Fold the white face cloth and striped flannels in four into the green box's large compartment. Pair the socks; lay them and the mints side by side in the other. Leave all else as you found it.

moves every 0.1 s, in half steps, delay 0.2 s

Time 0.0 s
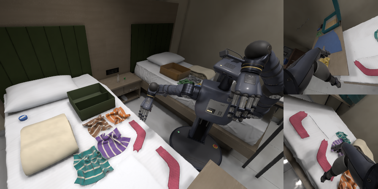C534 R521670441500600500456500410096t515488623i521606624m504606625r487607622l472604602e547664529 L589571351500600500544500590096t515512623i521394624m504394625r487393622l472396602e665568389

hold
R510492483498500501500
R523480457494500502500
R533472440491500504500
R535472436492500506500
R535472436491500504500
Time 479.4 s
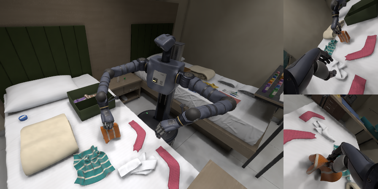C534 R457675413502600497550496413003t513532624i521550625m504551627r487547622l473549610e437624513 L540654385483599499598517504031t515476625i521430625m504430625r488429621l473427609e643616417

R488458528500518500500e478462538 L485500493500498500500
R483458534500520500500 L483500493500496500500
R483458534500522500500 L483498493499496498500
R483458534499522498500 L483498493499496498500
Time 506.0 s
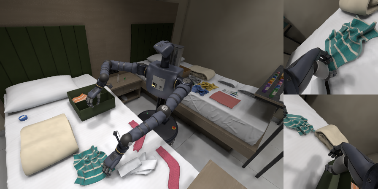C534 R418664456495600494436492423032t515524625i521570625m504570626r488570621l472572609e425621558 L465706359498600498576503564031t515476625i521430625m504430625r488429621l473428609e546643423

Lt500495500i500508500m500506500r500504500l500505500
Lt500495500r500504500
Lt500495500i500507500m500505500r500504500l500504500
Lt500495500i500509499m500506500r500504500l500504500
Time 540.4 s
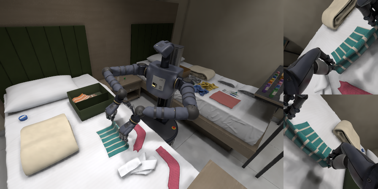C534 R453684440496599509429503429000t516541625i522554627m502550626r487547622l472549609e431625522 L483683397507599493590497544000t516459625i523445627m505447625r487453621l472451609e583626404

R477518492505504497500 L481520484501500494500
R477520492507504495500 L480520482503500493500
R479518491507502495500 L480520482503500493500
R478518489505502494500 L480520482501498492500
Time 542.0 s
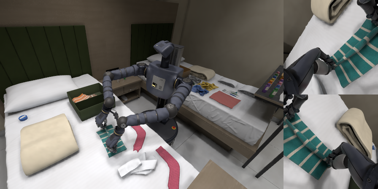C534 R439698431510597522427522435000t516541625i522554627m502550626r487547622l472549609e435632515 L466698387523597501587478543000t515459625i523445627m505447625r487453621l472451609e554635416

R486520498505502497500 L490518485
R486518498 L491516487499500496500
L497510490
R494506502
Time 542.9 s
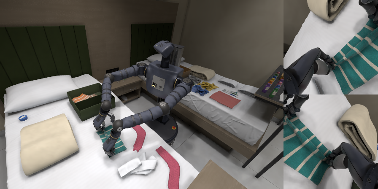C534 R436702429513596524428526436000t516541625i522554627m502550626r487547622l472549609e436635513 L463702385527596503586474544000t515459625i523445627m505447625r487453621l472451609e543638424

Rt499482500i500517500m501520500r500523500l500522500 Lt500519500i499484499m499481500r499476501l499477501
Rt499477500i502518499m501522500r500517500 Lt500522500i498482499m500482501r500482500l501483500
Rt499477500i501517498r501509499 L502502499t499522501i499484499m500488501r501491499
Rt500491500i500507499m501506500r501506499l501506499 Lt499509500i500494499m500496500r501494499l501494499
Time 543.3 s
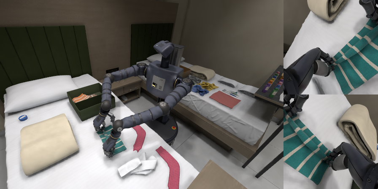C534 R435702429513596524427526436006t516539624i520560626m503560625r487561623l470563611e436635513 L463702384527596502586474544008t516461623i521440626m504437624r487439623l470437611e544638424

Rt500499500i500501500 Lt500501500
Rr500503500 Li500502500m500501500r500497500
R498500497497500502500 L496500498498500504500
R494498495493500507500e496490505 L494500495497500510500
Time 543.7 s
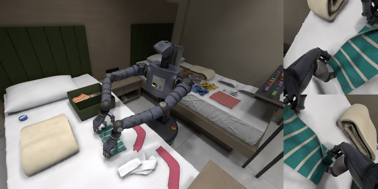C534 R435702430513596525427526436041t515519624i521575625m504574625r488573622l472574609e436635513 L463703384528596502586474544040t515481624i521426625m504426625r488427622l472425610e544638424

R492498496491500509500 L494498492495500513500
R494498495490500510500 L494498492495498513500e523496481
R493498493490500510500 L493498493494498512500
R493498493491500509500 L491498494494500512500
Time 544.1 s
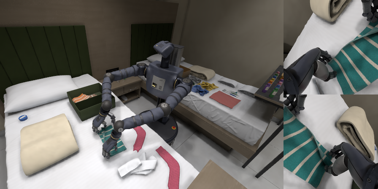C534 R434702429509597521427521435039t515520624i521573626m504574625r488574622l472575609e436634514 L462703383523597501587479544038t515480624i521427625m504427625r488426622l472424609e547638421

R493500493491500509500 L493500493496500512500
R494500495491500509500 L494500492496500512500
R494498495490500510500 L494498495494500512500
R492498496490500510500 L494498495494500512500
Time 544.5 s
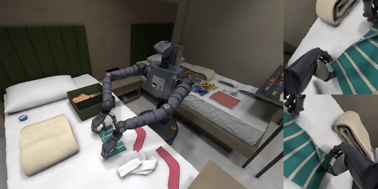C534 R432702427502599514425510434039t515520624i521573626m504574625r488574622l472575609e435634515 L460702381513599496588490546038t515480624i521427625m504427625r488426622l472424609e550638419

R494500495491500509500 L493500493495500513500
R493500493491502509500 L494500492495500513500
R493496493489502512500 L494496492495500513500
R492494496488500514500 L494494495493500515500
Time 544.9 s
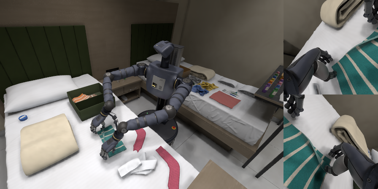C534 R431702426496600507425502434039t515520624i521573626m504574625r488574622l472575609e435635516 L458702380505600492589499546038t515480624i521427625m504427625r488426622l472424609e553639417

R492494496488500514500 L494494495492500516500
R494496495488500514500 L495494493490500517500
R495496493489500515500 L495494493490500517500
R494492495490500514500 L494492495492500516500
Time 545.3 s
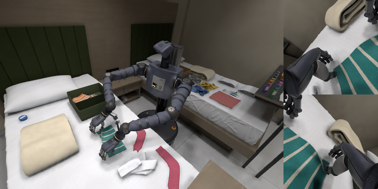C534 R428701424486599498425488435039t515520624i521573626m504574625r488574622l472575609e434635517 L456701378493599487588512545038t515480624i521427625m504427625r488426622l472424609e557640415

R496482498491500509500 L495482496495500511500e510492493
R497470500495500503500e495480506 L498472497499500506500
R497464500497500502500 L499464498500500503500
R499464498 L500464500500500503500
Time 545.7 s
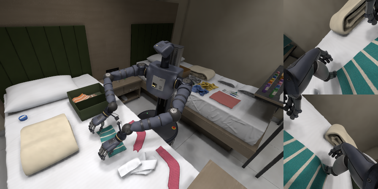C534 R427699422477597491427476436039t515520624i521573626m504574625r488574622l472575609e434636518 L455699377482597481586524544038t515480624i521427625m504427625r488426622l472424609e561640413

R499466498500500503500 L499464498498500504500
R500464500 L502464499
R509464516502496496500 L516464506502504496500
R517464535504492492500 L535464512506508491500
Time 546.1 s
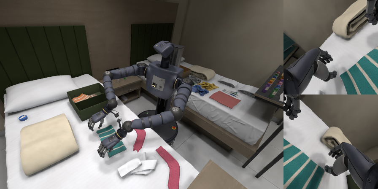C534 R426691422475596489427474437039t515520624i521573626m504574625r488574622l472575609e433632519 L454691376480596480586527544038t515480624i521427625m504427625r488426622l472424609e563637411

R520464542507492490500 L545464515507508490500
R522464541507492490500e484472536 L546466517507508490500
R522466541507492490500 L545466515507508490500
R523466543509492489500 L545464515509510489500
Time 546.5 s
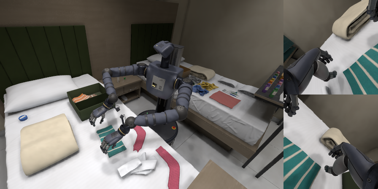C534 R429684427478597490429477434039t515520624i521573626m504574625r488574622l472575609e430628525 L459685378483597483588523542038t515480624i521427625m504427625r488426622l472424609e569631408

R523464543508492487500 L543464516508510487500
R520466539506492488500 L540468516506508488500
R512480524505494494500e495492518 L526480509505504494500e518480497
Re499490506
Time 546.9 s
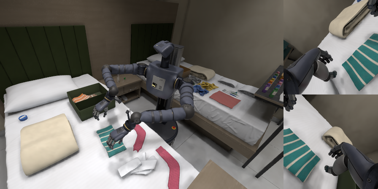C534 R435676437488599495432488428039t515520624i521573626m504574625r488574622l472575609e428623533 L471676382491599490593512536038t515480624i521427625m504427625r488426622l472424609e577626405

hold
hold
R507502493499486498500t500496500i500504500m500504500r500504500l500505500 L530488501501504502500
R513506484500472497500t500493500i500507500m500507500r500507500l500507500 L564480501501506502500
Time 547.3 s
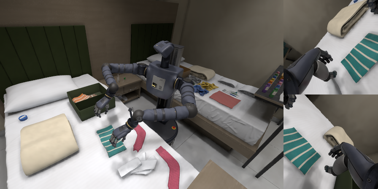C534 R436674440491600497434492426039t515520624i521573626m504574625r488574622l472575609e427621536 L474674383493600493593509535038t515480624i521427625m504427625r488426622l472424609e580623405

R515508480502466496500t500494500m500506500 L579476498501508504500
R514508478500464497500 L578478499502508503500
R512510479500464497500 L576478500502508503500
R513510481501464494500 L574476501502508503500e579490505
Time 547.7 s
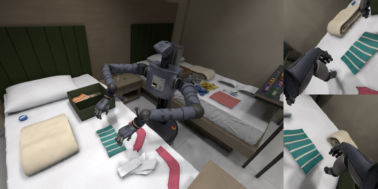C534 R438675437493600497447494415050t515515624i521579626m504580625r487580622l472582609e427622536 L485670383491599493595510531038t515480624i521427625m504427625r488426622l472424609e592623403

R515508480501466494500e500500497 L576476500504508502500
R515508480500466497500 L575476499504508502500e571498511
R514508478500464497500 L573476500502508503500
R514512478502464496500 L573482500502508503500
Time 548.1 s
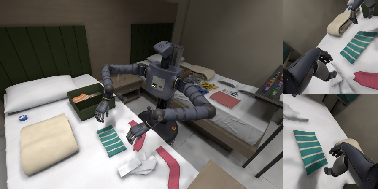C534 R442677433498600496471496404052t515514624i521580626m504580625r487581622l472582609e427623536 L501666383489599495596512525038t515480624i521427625m504427625r488426622l472424609e609621404

R515512477500466497500 L560482502501508502500
R517520476499466498500 L546486502501508502500
R516522474498466501500 L538488502501508502500
R517524476500466500500 L537490501500506500500
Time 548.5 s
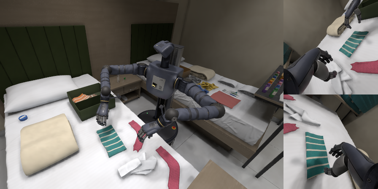C534 R445679428500600497498497400052t515514624i521580626m504580625r487581622l472582609e428625532 L516661383486599497597515520038t515480624i521427625m504427625r488426622l472424609e624622408

R519522475500466500500 L538488502500506500500
R519522475500466500500e515520465 L538488502501508502500
R519522475500466500500e517518461 L538488502501508502500
R516522474500466500500 L538488502500508500500
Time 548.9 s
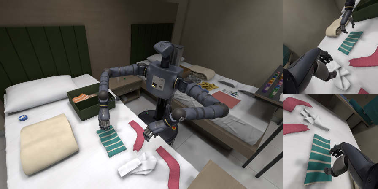C534 R448684423501600497520497402052t515514624i521580626m504580625r487581622l472582609e430630525 L523659384485599497598515515038t515480624i521427625m504427625r488426622l472424609e631623411

R516524474498464501500 L538488502500508500500e528498515
R517524476498464501500 L538488502501508502500e529494516
R519522475501466502500 L538488502501508502500
R517522476501468502500 L536490502501508502500
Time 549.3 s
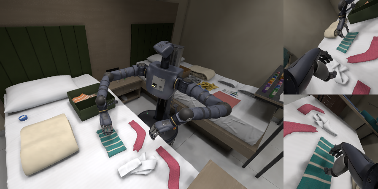C534 R452688417502600498545497411052t515514624i521580626m504580625r487581622l472582609e435635516 L532656384484599498598516509038t515480624i521427625m504427625r488426622l472424609e638624414

R511524485500480500500 L520494501
R502524496 L507498500
R498526501
R498526501
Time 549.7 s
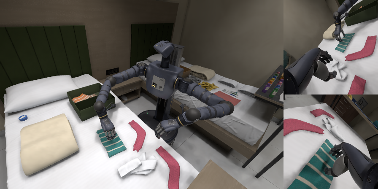C534 R456694412502600499566497425052t515514624i521580626m504580625r487581622l472582609e441640507 L540654385482598500598518504038t515480624i521427625m504427625r488426622l472424609e642623417

R500526500
R500524500
R500514500
hold
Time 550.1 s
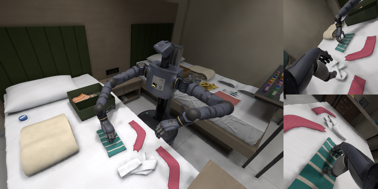C534 R456700412502600499566497425052t515514624i521580626m504580625r487581622l472582609e442643507 L540654385482598500598518504038t515480624i521427625m504427625r488426622l472424609e642623417

hold
R500504500
R500508500
R500510500
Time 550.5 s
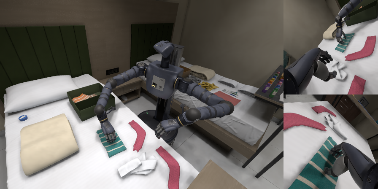C534 R456702412502600498566497425052t515514624i521580626m504580625r487581622l472582609e442644507 L540654385483598500598517504038t515480624i521427625m504427625r488426622l472424609e642623417

R501508502
R501508502
R500508500
R500510500
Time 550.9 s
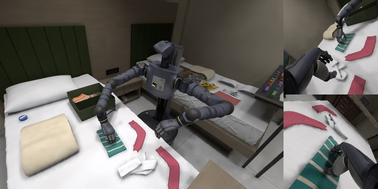C534 R456704412502600498566497425052t515514624i521580626m504580625r487581622l472582609e443645506 L540654385483598500598517504038t515480624i521427625m504427625r488426622l472424609e642623417

R500508500
R500506500
hold
hold
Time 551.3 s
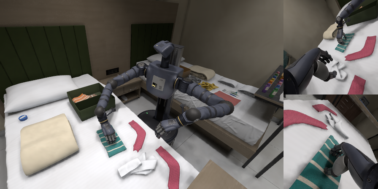C534 R456705412502600498566497425052t515513624i521580626m504580625r487581622l472582609e443646506 L540654385482598500598518504038t515480624i521427625m504427625r488426622l472424609e642623417

Rt500505500i500496500m500496500r500496500l500495500
R498504501499500498500t500506500i500495500m500495500r500495500l500494500
Ri500495500r500495500l500494500
Rt500505500i500494500m500495500r500495500l501494500
R500504500t500505500i500494500m500495500r500495500l501494500
Rt500505500i500494500m500495500r500495500l500495500
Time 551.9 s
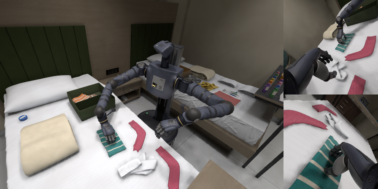C534 R456705412503600498566497425046t515516625i521576626m504576625r488576622l472576609e443646507 L540654385482598500598517504038t515480624i521427625m504427625r488426622l472424609e642623417

Rt500506500i500493500m500495500r500495500l500495500
Rt500506500i500493500m500495500r500495500l500495500
R500504500499500498500t500507500i500493500m500495500r500495500l500495500
Rt500507499i500492499m500494499r500494500l500495500
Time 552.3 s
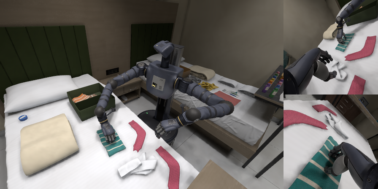C534 R456705412503600498566497425038t515517625i521569626m504571626r488569622l472569609e443646506 L540654385482598500598517504038t515480624i521427625m504427625r488426622l472424609e642623417

Rt500508499i500492499m500494499r500494500l500495500
Rt500508499i500493499m500495500r500494500l500495500
R498504501497500500500i500494500m500496500r500494500l500495500
Rt500506500i500495500m500496500r500494500l500495500
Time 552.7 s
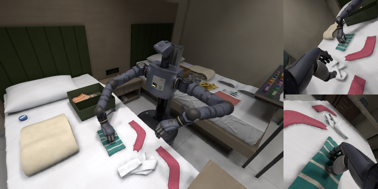C534 R456705412503600497566496425027t515521625i521562626m504565625r488563622l472563609e443646507 L540654385482598500598517504038t515480624i521427625m504427625r488426622l472424609e642623417

R500504500499500498500t500506500i500494500m500495500r500494500l500495500
Rt500507500i500493500m500495500r500494500l500495500
R501506502499500498500t500508499i500493499m500495500r500494500l500495500
Rt500509499i500492498m500495500r500494499l500495500
